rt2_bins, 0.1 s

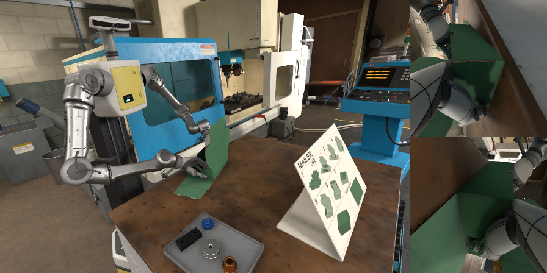R 559 -116 874, 82 -6 -57, 7 100 0, 0, tips 17 42 134, 25 56 135, 5 55 135, -11 54 131. L 575 100 872, 74 -7 -66, 9 100 0, 5, tips 17 -40 133, 25 -61 134, 6 -61 134, -11 -63 131. Base. Camera 867 -887 1404, -33 87 -36, 94 32 -9

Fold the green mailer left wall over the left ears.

0 128 128 128 128 128 128 255 128 128 128 128 128 128 128 128 128 128 128 128 128 128 128 128 124 128 255 131 128 128 128 130 127 128 127 129 128 129 128 128 128 128
